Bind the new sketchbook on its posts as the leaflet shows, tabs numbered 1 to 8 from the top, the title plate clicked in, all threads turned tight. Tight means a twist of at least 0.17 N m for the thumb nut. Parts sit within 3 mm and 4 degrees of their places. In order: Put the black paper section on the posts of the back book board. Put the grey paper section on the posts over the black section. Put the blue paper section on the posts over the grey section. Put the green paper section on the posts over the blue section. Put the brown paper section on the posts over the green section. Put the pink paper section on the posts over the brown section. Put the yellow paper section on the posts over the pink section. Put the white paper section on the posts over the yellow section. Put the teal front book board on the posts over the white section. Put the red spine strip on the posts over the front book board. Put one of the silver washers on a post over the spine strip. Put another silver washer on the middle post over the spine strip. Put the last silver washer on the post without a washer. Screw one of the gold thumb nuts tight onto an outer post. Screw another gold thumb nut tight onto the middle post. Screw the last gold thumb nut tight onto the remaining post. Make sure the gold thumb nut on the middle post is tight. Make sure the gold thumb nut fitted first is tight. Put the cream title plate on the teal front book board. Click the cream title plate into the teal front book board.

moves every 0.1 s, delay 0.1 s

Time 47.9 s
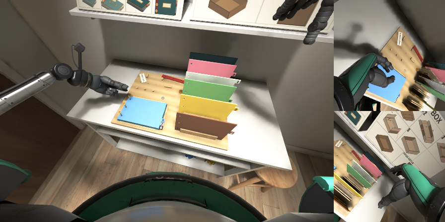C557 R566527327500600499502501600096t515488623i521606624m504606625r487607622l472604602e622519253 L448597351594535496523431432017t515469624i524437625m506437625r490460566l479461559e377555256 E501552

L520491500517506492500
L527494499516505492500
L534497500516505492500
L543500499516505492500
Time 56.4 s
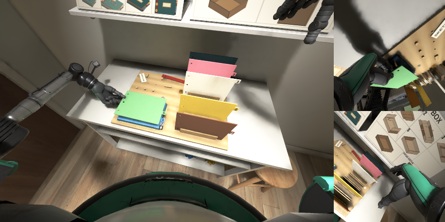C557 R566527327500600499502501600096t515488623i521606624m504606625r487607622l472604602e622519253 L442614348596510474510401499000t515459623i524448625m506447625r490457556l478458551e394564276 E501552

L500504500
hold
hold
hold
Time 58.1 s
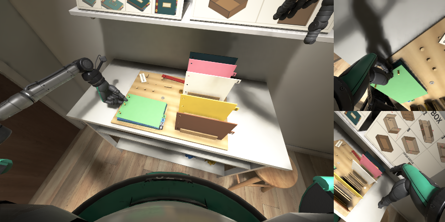C557 R566527327500600499502501600096t515488623i521606624m504606625r487607622l472604602e622519253 L442618348582553478552416489000t515458622i524447625m506446626r490457556l478458551e389558275 E501552

L501500500501500505500
L500500500
Lt507460473i493528483m498527480
hold
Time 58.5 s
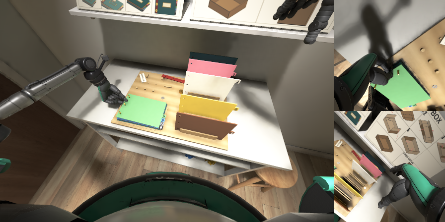C557 R566527327500600499502501600096t515488623i521606624m504606625r487607622l472604602e622519253 L443618348580557479556418489000t514457622i523446625m506446626r490457556l478458551e389558275 E501552

Lt505468482i495522489m498521486
Lt502488495i499508497m500508496
L498499500t500501500i501500500m500499500
L495499501500500500500t500501500i500499500
L492498503t500501500i499498500m499499500
L489495504t500501499i499498499m499498499
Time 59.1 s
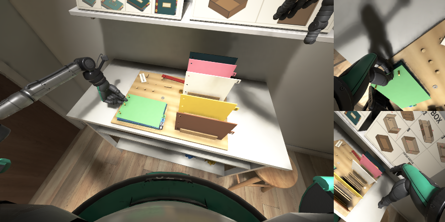C557 R566527327500600499502501600096t515488623i521606624m504606625r487607622l472604602e622519253 L441618348580557478556418489002t515461623i524444626m506444627r490457556l478458551e389558275 E501552

L488491503t500504500i500495499m500494499r500501501l500501501
L489484501504501498500t500507501i500494500m500493499r500501502
L493479499508502496500m500496499r500502506l500501504
L500480495512504494500t500504501m500499500r500501504l501503505
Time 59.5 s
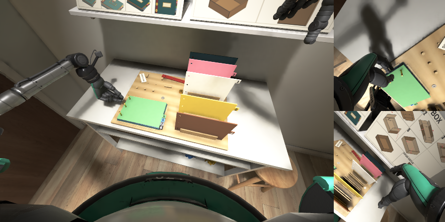C557 R566527327500600499502501600096t515488623i521606624m504606625r487607622l472604602e622519253 L437612349581556481553417483014t515466623i524438625m506437625r490458558l478459553e386555272 E501552

L506484493514505492500r500501507l501502505
L508487492516505491500l501501504
L508487492517505491500r500501503
L508487492516505491500r500500502l500500502
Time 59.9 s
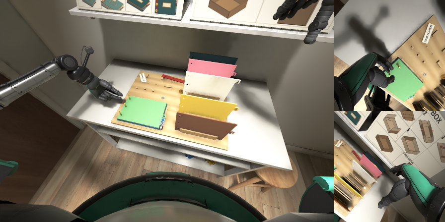C557 R566527327500600499502501600096t515488623i521606624m504606625r487607622l472604602e622519253 L440605346585550487542418460016t515468624i523438626m506438626r490460565l479461558e379552262 E501552

L508487492516505491500r500500501
L508487493516505491500
L508487493516505491500
L508487493516505491500
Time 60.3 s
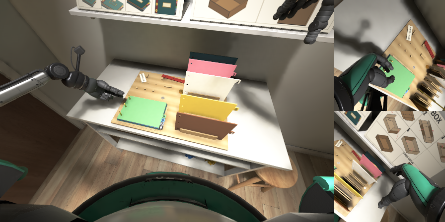C557 R566527327500600499502501600096t515488623i521606624m504606625r487607622l472604602e622519253 L443600344590543491530425442016t515468624i523438626m506438626r490460566l478461559e375549256 E501552

L508487493517505491500
L511489491517505491500
L514491489516505490500
L521494486516506490500
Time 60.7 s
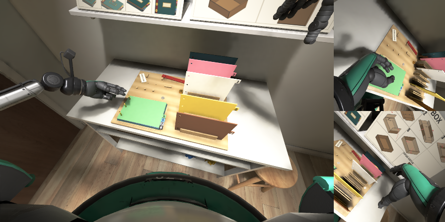C557 R566527327500600499502501600096t515488623i521606624m504606625r487607622l472604602e622519253 L448595340594532493515441421016t515468624i523438626m506438626r490460566l478461559e372545248 E501552

L529498482517506491500
L537502478517505491500e501509494
L543506475516505491500e505520494
L547507473516505492500
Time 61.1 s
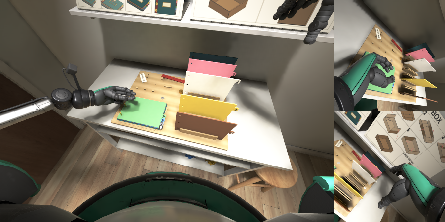C557 R566527327500600499502501600096t515488623i521606624m504606625r487607622l472604602e622519253 L463595331597522492501460408016t515468624i523438626m506438626r490460566l478461559e373549245 E501552

L548508473516505492500
L547508473516505491500
L547508473516504491500
L547508473516504492500
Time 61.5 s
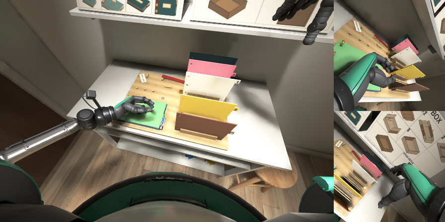C557 R566527327500600499502501600096t515488623i521606624m504606625r487607622l472604602e622519253 L483599320599513489491483402016t515468624i523438626m506438626r490460566l478461559e382570238 E501552

L546507475515504493500
L540506481511503495500
L534504488506502497500
L525502493
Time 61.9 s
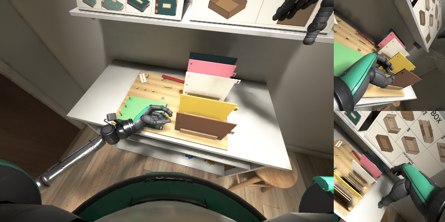C557 R566527327500600499502501600096t515488623i521606624m504606625r487607622l472604602e622519253 L501602312599507486486500401016t515468624i523438626m506438626r490460566l478461559e397586231 E501552

L517501496e504504508
L508501499
hold
hold
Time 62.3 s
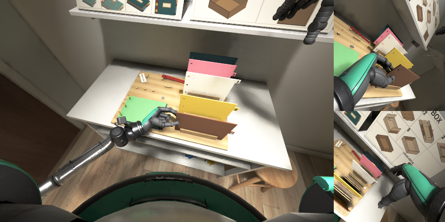C557 R566527327500600499502501600096t515488623i521606624m504606625r487607622l472604602e622519253 L505602311599507486486500401016t515468624i523438626m506438626r490460566l478461559e398587233 E501552

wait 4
Lt500497501i500506500m500506500
hold
Lt500496500i500506499m500506499
Lt500494500i500506500m500506500
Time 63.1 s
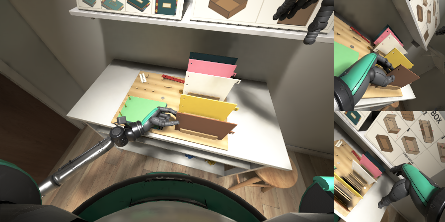C557 R566527327500600499502501600096t515488623i521606624m504606625r487607622l472604602e622519253 L505602311599507486486500401008t515466625i524443626m506443626r490460566l478461559e398587233 E501552

Li500505500m500505500
Lt500495500i500505500m500505500
L500496499t501490496i499505498m500505497
L499490500t504470485i496514493m499514491r500500497l501499498
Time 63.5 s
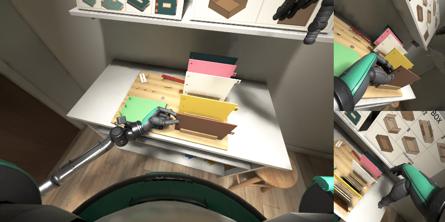C557 R566527327500600499502501600096t515488623i521606624m504606625r487607622l472604602e622519253 L505602311599507486486500401000t515462625i524447626m506447626r490460566l478461559e398587233 E501552

L495481501t508455471i494523487m498522484
L490473502t509453466i494525485m498524483r500500497l501500497
L480472504t509453467i494526485m498525483r500500497l500500498
L465478509t509454467r500500497l500500498
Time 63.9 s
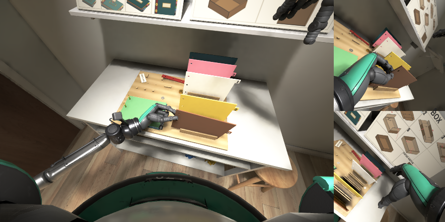C557 R566527327500600499502501600096t515488623i521606624m504606625r487607622l472604602e622519253 L502593311599508486486500401000t514459623i523448625m506447625r490460563l479461557e390580236 E501552

L454484512r500500497l500500498
L450488513r500500497l501499498e486484484
L448491513
L447494514r500499497l500499498
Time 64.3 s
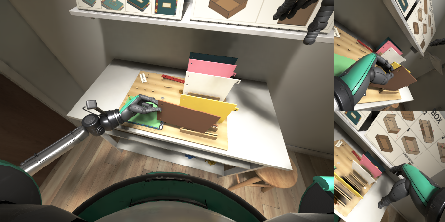C557 R566527327500600499502501600096t515488623i521606624m504606625r487607622l472604602e622519253 L486587316599508486486500401000t514459623i524448625m506447625r490460560l479460554e385575231 E501552

L447496514
L446498514e501500490
L448500514499501500500r499499499l500499498e501501495
L452502515496500501500e501502500
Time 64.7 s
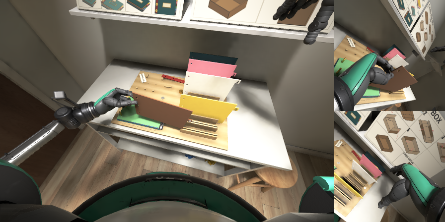C557 R566527327500600499502501600096t515488623i521606624m504606625r487607622l472604602e622519253 L461585322599508486486500401000t514459623i524448625m506447625r490459557l479459552e383571226 E501552

L463502515491500501500e496495506
L480503513485500502500r500498499
L493503512482500504500
L497503512481499505500
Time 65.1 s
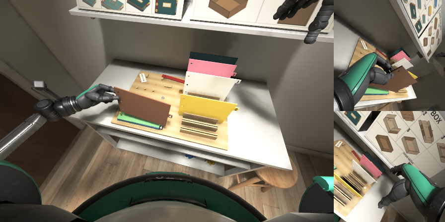C557 R566527327500600499502501600096t515488623i521606624m504606625r487607622l472604602e622519253 L448586327598508484486484402000t514459623i524448625m506447625r490457556l478458551e379565230 E501552

L498502512482499504500
L498502511482500504500
L497504511481500504500
L496505512481499505500
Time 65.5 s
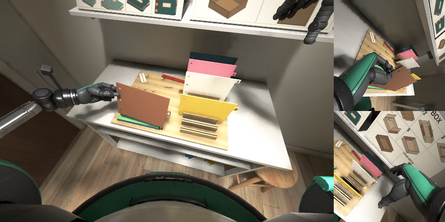C557 R566527327500600499502501600096t515488623i521606624m504606625r487607622l472604602e622519253 L447587332598509483488458410000t514459623i524448625m506447625r490457556l478458551e374556239 E501552

L496506512481499505500
L497507511481500505500
L497508511481500504500
L497509512482500504500
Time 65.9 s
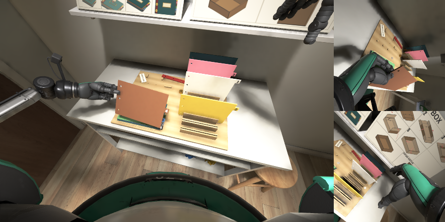C557 R566527327500600499502501600096t515488623i521606624m504606625r487607622l472604602e622519253 L445590337598510481492434425000t514459623i524448625m506447625r490457556l478458551e375556247 E501552

L497510512482500505500
L497510511481499505500
L497511511481499505500
L498513510482500504500
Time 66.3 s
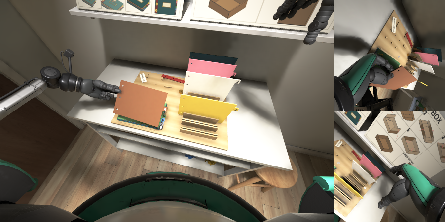C557 R566527327500600499502501600096t515488623i521606624m504606625r487607622l472604602e622519253 L444594342597510479497416446000t514459623i524448625m506447625r490457556l478458551e380559256 E501552

L498514510482500504500
L498515510482500504500
L498516509482500505500
L498517507482500505500
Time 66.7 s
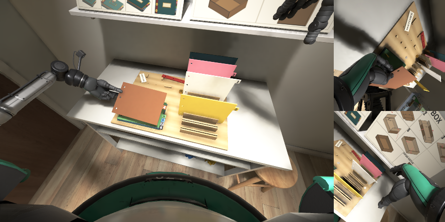C557 R566527327500600499502501600096t515488623i521606624m504606625r487607622l472604602e622519253 L443600346597510476501406467000t514459623i524448625m506447625r490457556l478458551e384562264 E501552

L499518505482500504500
L499519503483500504500
L500516502487500503500
L500511501491500502500
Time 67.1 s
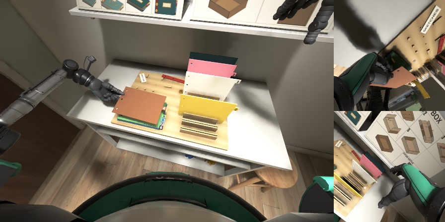C557 R566527327500600499502501600096t515488623i521606624m504606625r487607622l472604602e622519253 L442608348596509474508400496000t514459623i524448625m506447625r490457556l478458551e394564275 E501552

L501506500495500501500
L500502499498500501500
hold
hold
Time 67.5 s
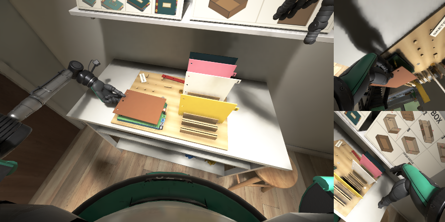C557 R566527327500600499502501600096t515488623i521606624m504606625r487607622l472604602e622519253 L442611348596509473509400502000t514459623i524448625m506447625r490457556l478458551e395564277 E501552

hold
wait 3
L500501500500499500500
L500503500500498500500
L500505500500498500500
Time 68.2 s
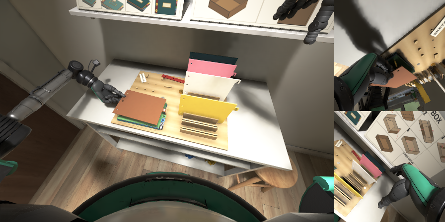C557 R566527327500600499502501600096t515488623i521606624m504606625r487607622l472604602e622519253 L442611348596509474510400502000t514459623i524448625m506447625r490457556l478458551e395564277 E501552

L500506499501498500500
L500506499
L500505499500499499500
L500504500
